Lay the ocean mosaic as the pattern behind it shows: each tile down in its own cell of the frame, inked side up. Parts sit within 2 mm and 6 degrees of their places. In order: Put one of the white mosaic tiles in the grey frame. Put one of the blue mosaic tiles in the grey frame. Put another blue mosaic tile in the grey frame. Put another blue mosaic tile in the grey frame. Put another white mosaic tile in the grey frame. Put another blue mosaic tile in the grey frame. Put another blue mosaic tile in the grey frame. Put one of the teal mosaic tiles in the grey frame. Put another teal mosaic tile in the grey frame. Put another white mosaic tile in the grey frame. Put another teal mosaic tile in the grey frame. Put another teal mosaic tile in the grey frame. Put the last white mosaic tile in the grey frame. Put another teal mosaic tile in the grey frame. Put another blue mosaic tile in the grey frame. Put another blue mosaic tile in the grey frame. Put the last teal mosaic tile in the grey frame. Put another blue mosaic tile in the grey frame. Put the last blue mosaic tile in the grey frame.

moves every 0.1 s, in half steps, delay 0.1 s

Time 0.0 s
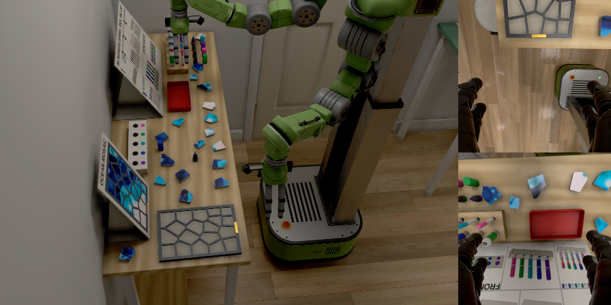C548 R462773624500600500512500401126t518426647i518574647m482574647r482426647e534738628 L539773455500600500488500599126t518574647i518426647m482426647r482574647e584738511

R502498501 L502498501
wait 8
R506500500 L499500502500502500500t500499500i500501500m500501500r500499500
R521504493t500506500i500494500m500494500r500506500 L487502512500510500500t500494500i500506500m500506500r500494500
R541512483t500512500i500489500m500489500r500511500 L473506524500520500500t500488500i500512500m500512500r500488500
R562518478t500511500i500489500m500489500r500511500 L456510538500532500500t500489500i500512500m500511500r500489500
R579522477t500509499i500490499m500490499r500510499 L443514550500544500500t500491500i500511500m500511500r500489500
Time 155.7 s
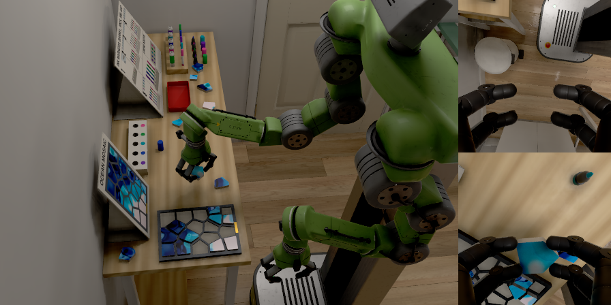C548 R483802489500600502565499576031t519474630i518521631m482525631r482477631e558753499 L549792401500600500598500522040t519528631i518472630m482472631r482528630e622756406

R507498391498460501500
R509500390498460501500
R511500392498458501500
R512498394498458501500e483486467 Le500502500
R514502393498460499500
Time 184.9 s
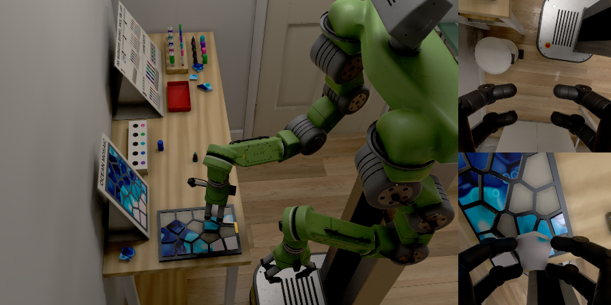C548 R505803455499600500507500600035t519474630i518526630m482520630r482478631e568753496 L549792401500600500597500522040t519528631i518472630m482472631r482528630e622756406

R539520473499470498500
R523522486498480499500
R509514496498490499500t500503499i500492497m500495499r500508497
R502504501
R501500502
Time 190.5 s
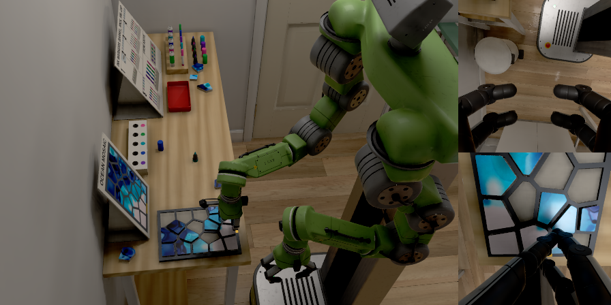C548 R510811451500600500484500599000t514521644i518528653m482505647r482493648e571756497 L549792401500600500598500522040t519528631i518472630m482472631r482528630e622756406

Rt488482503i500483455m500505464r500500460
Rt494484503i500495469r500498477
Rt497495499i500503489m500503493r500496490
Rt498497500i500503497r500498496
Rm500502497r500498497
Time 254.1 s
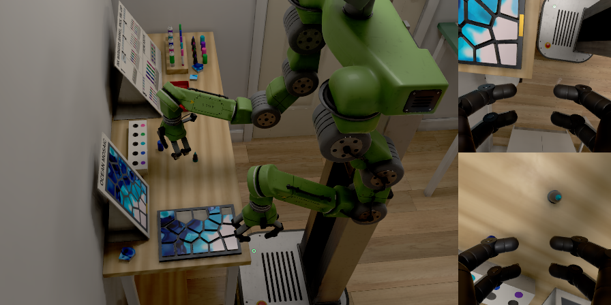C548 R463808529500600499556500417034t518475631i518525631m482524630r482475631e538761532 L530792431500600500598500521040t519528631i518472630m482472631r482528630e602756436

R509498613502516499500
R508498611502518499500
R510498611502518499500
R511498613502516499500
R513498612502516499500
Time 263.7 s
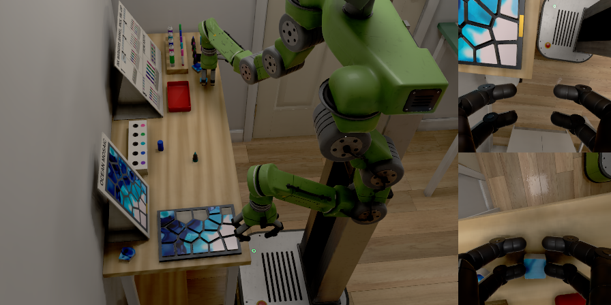C548 R489822636500600500498500400020t518481631i518518631m482519631r482481631e532752572 L530792432500600500598500521040t519528631i518472630m482472631r482528630e602756436

R501494496t500494500m500498495r500501496
R501484498i500503500m500499497r500500497
R501474498m500501499r500499499
R501468498499496498500t500506500i500496500m500502503r500499502
R498474499499480498500i500495500m500504504r500497503
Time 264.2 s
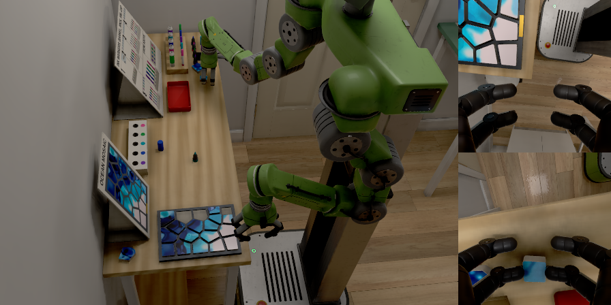C548 R489819636500600500498500400036t518474631i518526631m482520626r482480627e532752572 L530792432500600500598500521040t519528631i518472630m482472631r482528630e602756436

R492480500500464500500i500495500m500504504r500497503
R489484499500450500500t500502499i500498499m500499501r500501501
R487482499500444500500t500503498i500496497m500494498r500506498
R487482499500440500500t500499500i500499500m500500501r500500501
R487482499500442500500t500501500i500496500m500498500r500502500
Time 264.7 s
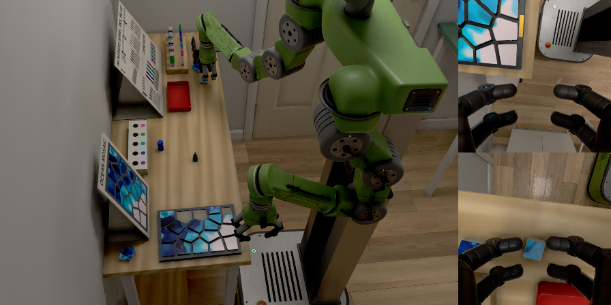C548 R486814636500600500537500407023t518481629i518520629m482520629r482480629e530750573 L530792432500600500598500521040t519528631i518472630m482472631r482528630e602756436

R489482499500450500500t500498501i500501501m500501501r500499501
R493486498500460500500t500502499i500498499m500496499r500504499
R495490497500470500500t500499501i500502501m500500501r500500501
R498494499500480500500
R499496498t500499501
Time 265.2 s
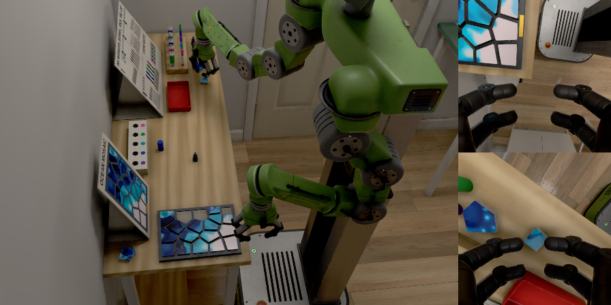C548 R484811636501600500569500428023t518480630i518519630m482519630r482481630e529748573 L530792432500600500598500521040t519528631i518472630m482472631r482528630e602756436

hold
hold
R501500498
R503510497501498502500
R503524497
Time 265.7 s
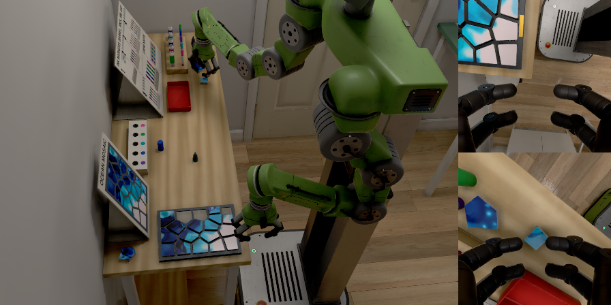C548 R483811636500600500571500430024t518480631i518520631m482520631r482480631e529748573 L530792432500600500598500521040t519528631i518472630m482472631r482528630e602756436

R505536497
R504538499
R503536497500498500500
R501528498
R501520498
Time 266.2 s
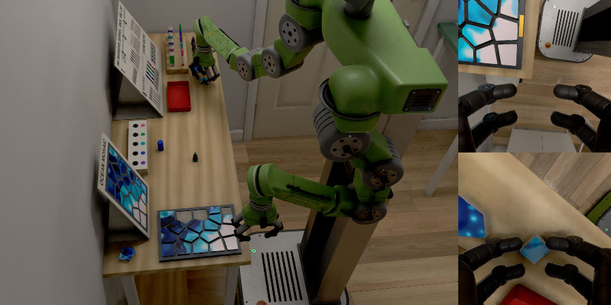C548 R484821635500600500572500430024t518480631i518520631m482520631r482480631e529749573 L530792432500600500598500521040t519528631i518472630m482472631r482528630e602756436

R501512498
hold
hold
Rt500504500i500497500m500497500r500503500
Rt500506500i500495500m500495500r500505500
Ri500495500m500495500r500505500
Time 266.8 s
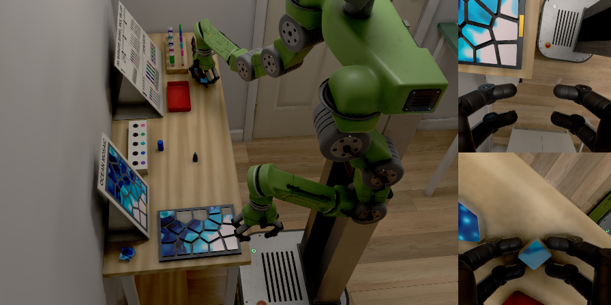C548 R484823635500600500572500430021t518482631i518519631m482519631r482482631e529750573 L530792432500600500598500521040t519528631i518472630m482472631r482528630e602756436

R502498499t500503500i500495500m500495500r500505500
Rt500503500i500495500m500495500r500505500
Ri500495500m500495500r500505500
Rt500503500i500500499m500495500r500500499
Rt500504500i500500499m500500499r500500499
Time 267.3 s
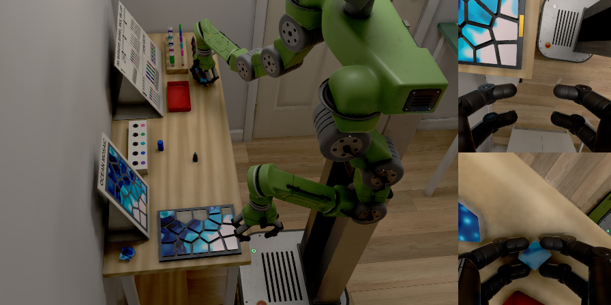C548 R484822635500600500572500430010t518488631i518514632m482512631r482487632e529750573 L530792432500600500598500521040t519528631i518472630m482472631r482528630e602756436

Rt500499500i500498499m500499499r500502499
Rt500501498i500494498m500495497r500506498
Rt500503497i500491496m500491496r500509496
Rm500492496
hold
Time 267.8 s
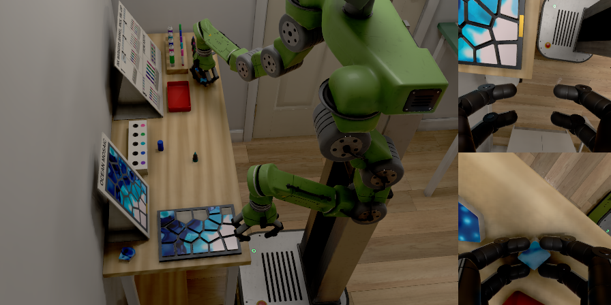C548 R484823635500600500572500430009t518488631i518513631m482511631r482486631e529750573 L530792432500600500598500521040t519528631i518472630m482472631r482528630e602756436

hold
R501496498
R501492498r500510495
R500484500i500491496m500492496
R499472496500498500500t500504497m500491495
R494456483500486500500i500491495
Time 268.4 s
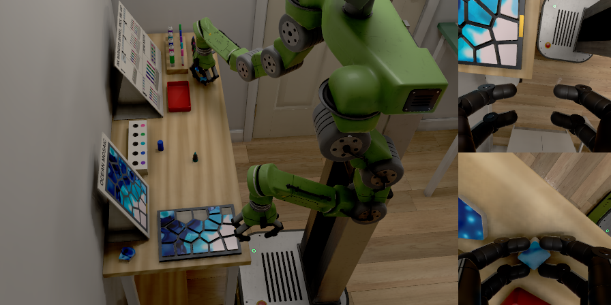C548 R484820635500600500572500431009t518488631i518513631m482511631r482486631e529750573 L530792432500600500598500521040t519528631i518472630m482472631r482528630e602756436

R485444467500470500500r500511494
R472446441500456500500t500505497i500490495m500490495r500512494
R462458419500450500500
R456472404498446499500i500489494m500490494
R455482398498446499500
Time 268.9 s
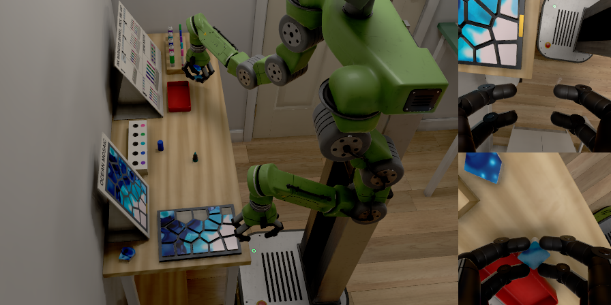C548 R476808619500600501593500463009t518488630i518513631m482511631r482486631e529752563 L530792432500600500598500521040t519528631i518472630m482472631r482528630e602756436

R456490396498446501500
R460496395498446501500
R464498394498446501500
R467498395500446500500
R470500392500446500500
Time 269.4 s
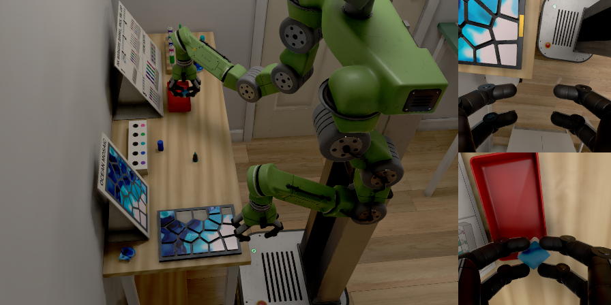C548 R465807592500600501599500511009t518488630i518513631m482511631r482486631e530755551 L530792432500600500598500521040t519528631i518472630m482472631r482528630e602756436

R472498392498446501500
R476498393498446501500
R480498392498446501500
R484500391498446501500
R490500391498448501500
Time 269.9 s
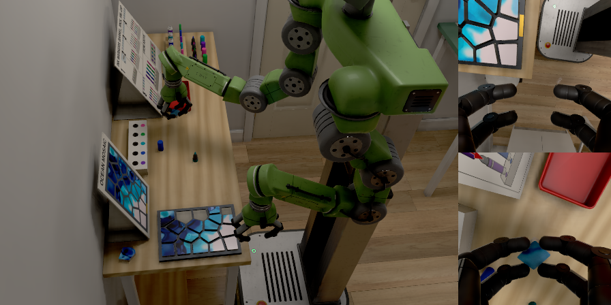C548 R459807563500600501582500558009t518488630i518513631m482511631r482486631e532756541 L530792432500600500598500521040t519528631i518472630m482472631r482528630e602756436

R494498390498448501500
R502498390500446500500
R509498390500446500500
R515500391498448501500
R521500391498448499500
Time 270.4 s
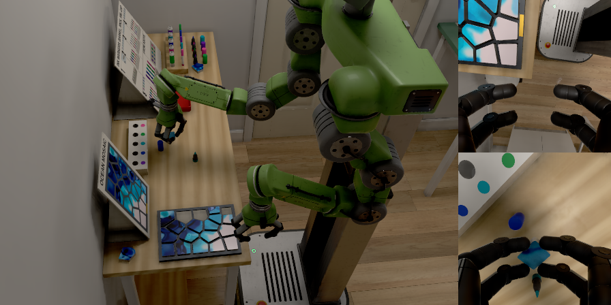C548 R459807534500600501545499589009t518488631i518513631m482511631r482486631e535756533 L530792431500600500598500521040t519528631i518472630m482472631r482528630e602756436

R528498394498446501500
R537498397498446501500
R544498400498446499500
R553500403498446499500
R560500406498448501500
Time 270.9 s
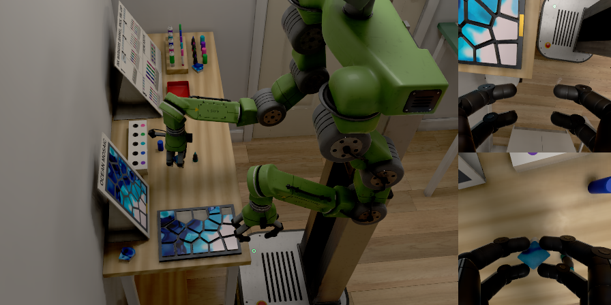C548 R469807507500600501497499600009t518488631i518513631m482511631r482486631e542756527 L530792431500600500598500521040t519528631i518472630m482472631r482528630e602756436

R566500413498448501500
R572498417498448499500r500513492
R579500422498446499500
R582500427498446499500
R586500432499448498500
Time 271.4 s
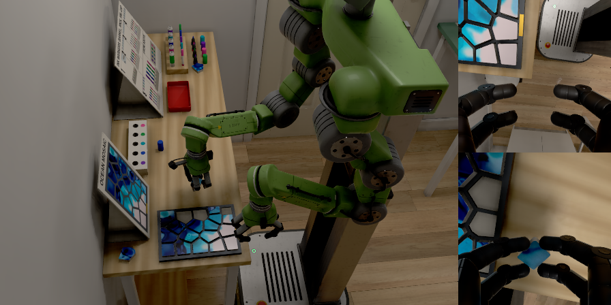C548 R488807485499600501450499587009t518488631i518513631m482511631r482486631e551757527 L530792431500600500598500521040t519528631i518472630m482472631r482528630e602756436

R587500438499448498500
R580500448498454499500
R566500460498464499500
R549500473499474498500
R533500483499482498500
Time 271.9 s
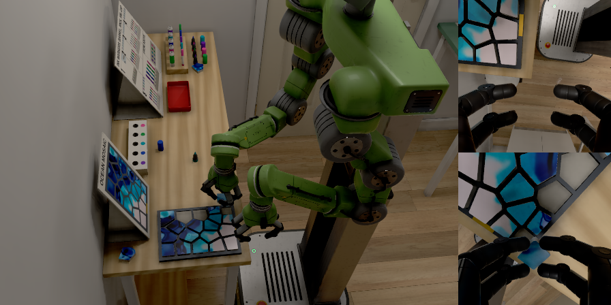C548 R507807472499600501422499562009t518488631i518513631m482511631r482486631e556756530 L530792431500600500598500521040t519528631i518472630m482472631r482528630e602756436

R517500494
R506500498
hold
hold
hold
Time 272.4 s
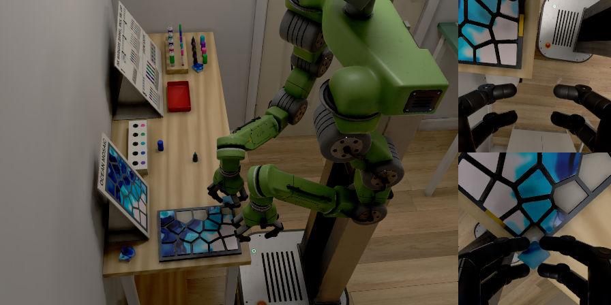C548 R509807471500600500419500559009t518488631i518513631m482511631r482486631e557756530 L530792431500600500598500521040t519528631i518472630m482472631r482528630e602756436

hold
hold
R499500502
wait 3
R502514499
R501528498500502500500
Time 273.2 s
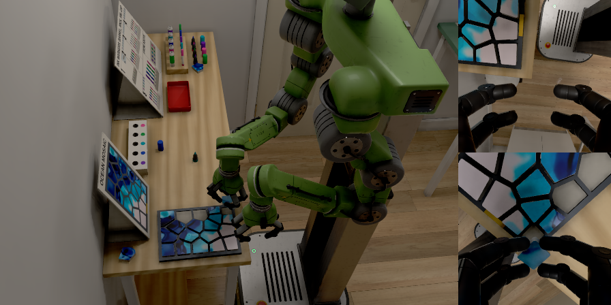C548 R509808471500600500419500559009t518488631i518513631m482511631r482486631e557757530 L530792431500600500598500521040t519528631i518472630m482472631r482528630e602756436

R501538498498504501500
R501540498
R502536499
R502528499
R501520502t500504498
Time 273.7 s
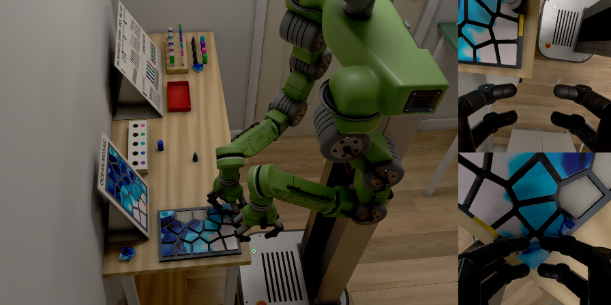C548 R509818470500600500421500561009t518488631i518513631m482511631r482486631e557759530 L530792431500600500598500521040t519528631i518472630m482472631r482528630e602756436

R501512502500500500500
R501508502
R500506500t500503498i500492495m500493496r500510494
Rt500501500i500497499m500498499r500504499
Rt500499500i500501500m500501500r500499500
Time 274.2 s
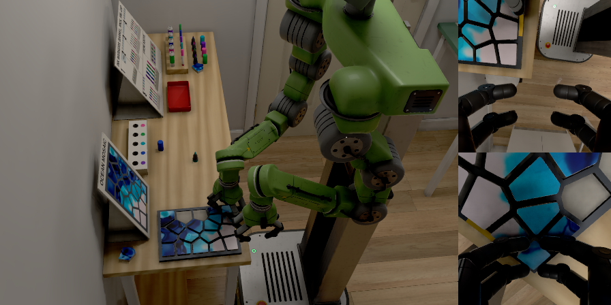C548 R509820470500600500421500561009t518488630i518513631m482511631r482486631e557760530 L530792431500600500598500521040t519528631i518472630m482472631r482528630e602756436

Rt500498500m500502500
Rt500497500i500503500m500503500r500498499
Rt500496501i500504501m500503500r500497500
Rt500495501i500506501m500504500r500495500
Rt500495501i500506501r500497500
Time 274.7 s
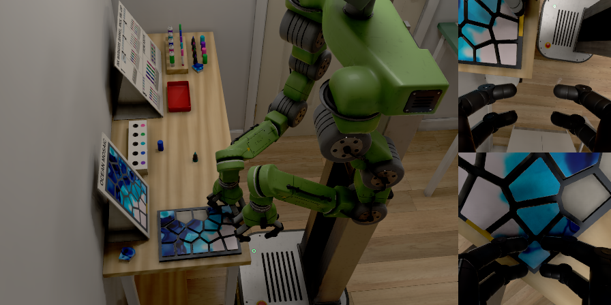C548 R509820470500600500420500561015t518485630i518516630m482514631r482483631e557760531 L530792431500600500598500521040t519528631i518472630m482472631r482528630e602756436

Rt500495501i500506501
Ri500505502
R501500502t500497501
R501496502
R501488502t500499501
R501476502t500501500
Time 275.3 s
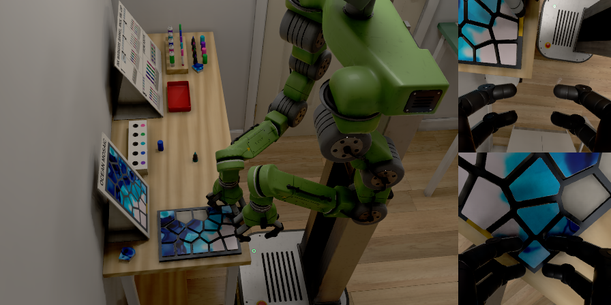C548 R509819470500600500421500561026t518479631i518521631m482516631r482481631e557760531 L530792431500600500598500521040t519528631i518472630m482472631r482528630e602756436

R497466503500502500500t500499500i500501500m500505500r500497500
R480462509500510500500t500493500i500505499m500511500r500492500
R456462522500518500500t500492501i500506499m500511500r500491500
R431470537500524500500t500494500
R414480549502528499500e470498481
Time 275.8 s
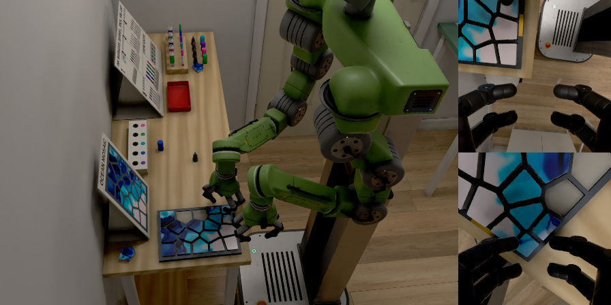C548 R503810474500600499426500568037t518473632i518526631m482526631r482474631e555757529 L530792431500600500598500521040t519528631i518472630m482472631r482528630e602756436

R408490561502530499500r500499499e467500484
R410494567500530500500e466498488
R416498574501530502500e466496494
R423498578502530501500e467496498
R429498585502530501500e468496502
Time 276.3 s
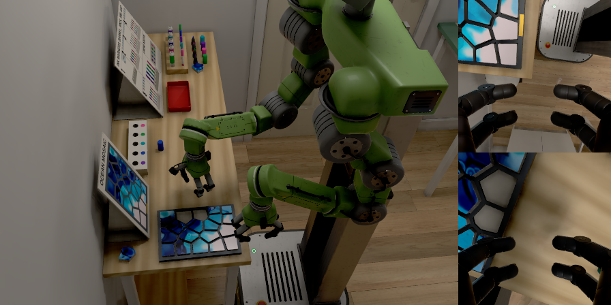C548 R479808491500600499447501585040t518471631i518528631m482528631r482472630e546757526 L530792431500600500598500521040t519528631i518472630m482472631r482528630e602756436

R434496589502530501500e469496506
R444498595502530501500e472496511
R451498599501530502500e473496515
R459498604501530502500e476496519
R466498606502530501500e476496521
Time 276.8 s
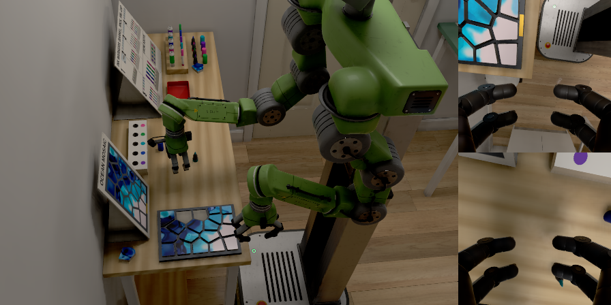C548 R464808515500600499473501596040t518471631i518528631m482528631r482472630e538756529 L530792431500600500598500521040t519528631i518472630m482472631r482528630e602756436

R472496606502530501500e479496522
R479498609502530501500e481496523
R487498609502530501500e482496525
R493498609502530499500e484496527
R498496610502530499500e485496529
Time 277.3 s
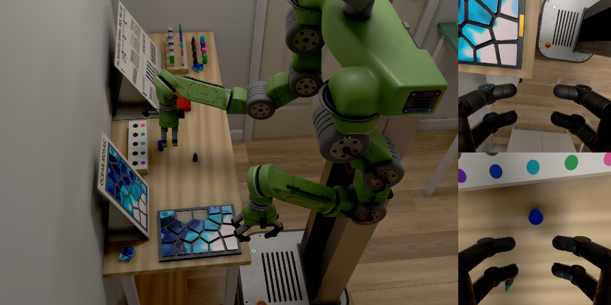C548 R458807544500600499500501600040t518471631i518528631m482528631r482472630e533754536 L530792431500600500598500521040t519528631i518472630m482472631r482528630e602756436

R502498611502530499500e486496533
R508498611502530501500
R510496611502532501500
R516496609502532499500
R518496609502530499500
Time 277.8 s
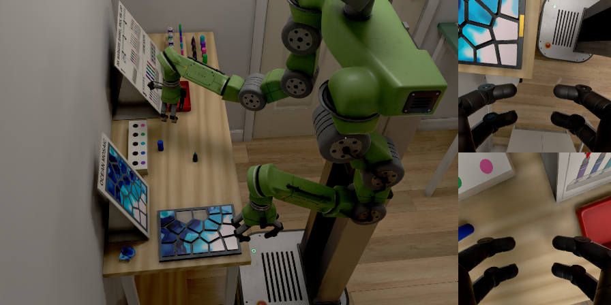C548 R459807574500600499528501596040t518471631i518528631m482528631r482472630e529753546 L530792432500600500598500521040t519528631i518472630m482472631r482528630e602756436

R520498608502530499500
R524498607502530499500
R528496606502530501500
R530496606502530501500
R532496605502530499500
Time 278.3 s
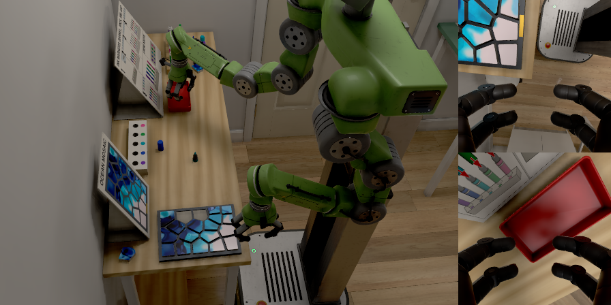C548 R465807602500600499554501584040t518471631i518528631m482528631r482472630e526750558 L530792432500600500598500521040t519528631i518472630m482472631r482528630e602756436

R533496605502530499500
R535498603502530501500
R533498597502528501500
R522498560502516499500
R509496520
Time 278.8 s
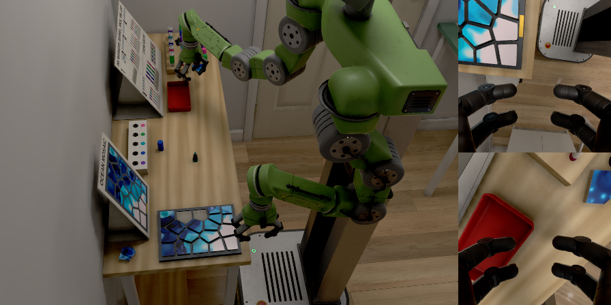C548 R473807629500600499574501568040t518472631i518528631m482528631r482472630e524744572 L530792432500600500598500521040t519528631i518472630m482472631r482528630e602756436

hold
hold
hold
hold
hold
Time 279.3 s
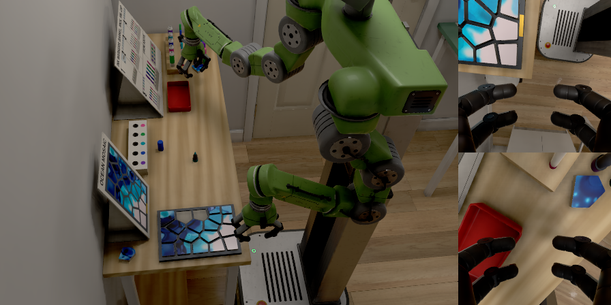C548 R473807630500600500574500567040t518472631i518528631m482528631r482472630e524744572 L530792432500600500598500521040t519528631i518472630m482472631r482528630e602756436

R501498498
hold
hold
hold
hold
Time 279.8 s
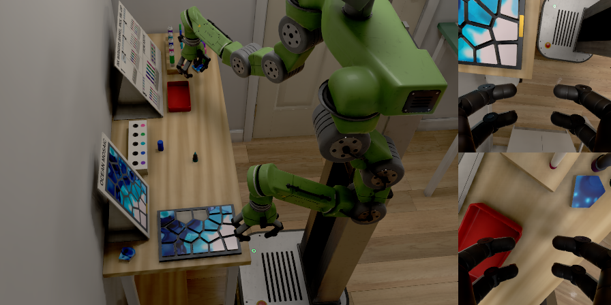C548 R473807630500600500574500567040t518472631i518528631m482528631r482472630e524744572 L530792432500600500598500521040t519528631i518472630m482472631r482528630e602756436

R519498541500514500500
R533500580501526502500
R537504587501526502500
R532510568500520500500
R522510544500514500500
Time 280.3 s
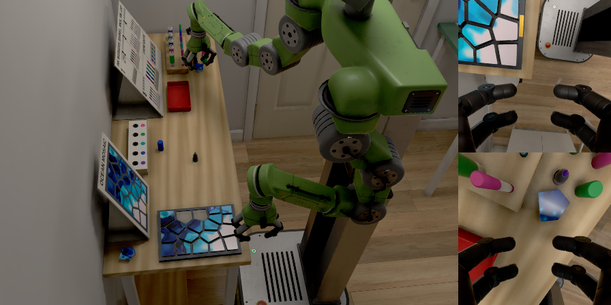C548 R480808646500600499584500554040t518472631i518528631m482528631r482472630e523738583 L530792432500600500598500521040t519528631i518472630m482472631r482528630e602756436

R512508524502510501500
R506504507
hold
R502498499500500500500
hold
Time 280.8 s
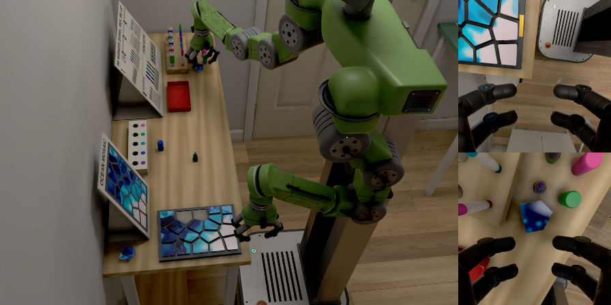C548 R481810649500600500586500550040t518472631i518528631m482528631r482472630e524737586 L530792432500600500598500521040t519528631i518472630m482472631r482528630e602756436

hold
R502512499498502507500t500502500i500499500m500498500r500502501
R502526499495502512500t500504499i500496499m500496499r500503499
R503536497491502515500t500502500i500499500m500499500r500501500
R501538498492502517500
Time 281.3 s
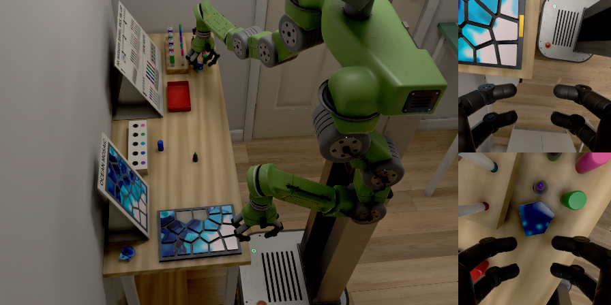C548 R481815649493600496587508549035t518474631i518526630m482525630r482474630e525737587 L530792432500600500598500521040t519528631i518472630m482472631r482528630e602756436

R502536499t500499500
R502530499
R501518498
R501510498
hold
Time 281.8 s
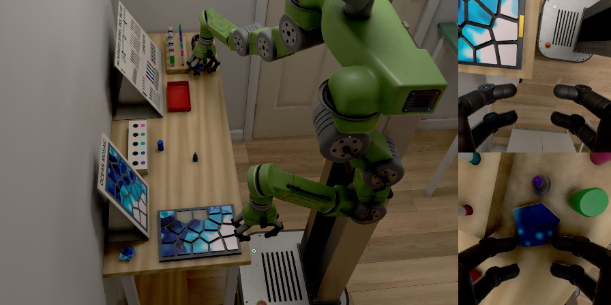C548 R481822649489599494587513548037t518473631i518526631m482526631r482473630e525736590 L530792432500600500598500521040t519528631i518472630m482472631r482528630e602756436

hold
hold
Rt500505500i500495500m500495500r500505500
hold
Ri500495500m500495500r500505500
Rt500502500i500499500r500503500
